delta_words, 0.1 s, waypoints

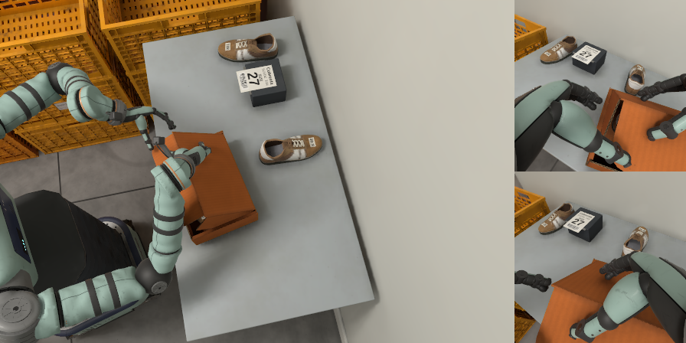R -194 1051 403, -49 74 46, 87 35 36, 80, tips 13 -6 103, 17 87 105, 3 87 105. L -259 1049 441, 51 64 -58, -51 -31 -80, 75, tips 13 5 105, 18 -83 105, 3 -83 106. Base. Camera 1266, 0 95 31, 100 0 0

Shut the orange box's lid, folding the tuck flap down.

R down 2 tipleft 2 close 4t499503501i500500500m499497500 L right 10 down 20 tipaway 2 cw 1 tipright 5 close 1t500500500i500501500m500501500 B500501500
